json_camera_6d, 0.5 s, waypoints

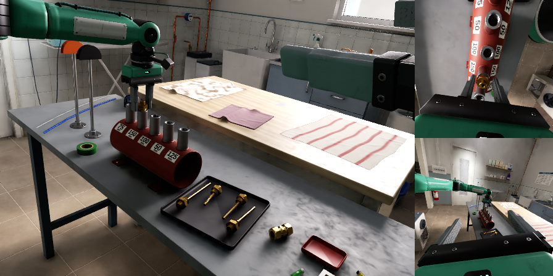R 112 -75 225, -48 -33 81, 85 -41 33, 110. L -198 -98 927, -11 91 40, -68 22 -70, 39. Camera 1291, 11 -91 -40
{"right": {"position": [0.112, -0.075, 0.225], "rotation": [-0.223, -0.850, -0.477, 0.851, -0.408, 0.331], "gripper": 0.110}, "left": {"position": [-0.198, -0.098, 0.927], "rotation": [0.727, 0.343, -0.594, -0.678, 0.224, -0.700], "gripper": 0.039}}

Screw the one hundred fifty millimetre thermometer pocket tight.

{"right": {"position": [0.112, -0.075, 0.225], "rotation": [-0.222, -0.850, -0.478, 0.851, -0.408, 0.331], "gripper": 0.110}, "left": {"position": [-0.197, -0.097, 0.927], "rotation": [0.890, -0.086, 0.448, 0.443, 0.402, -0.801], "gripper": 0.039}}
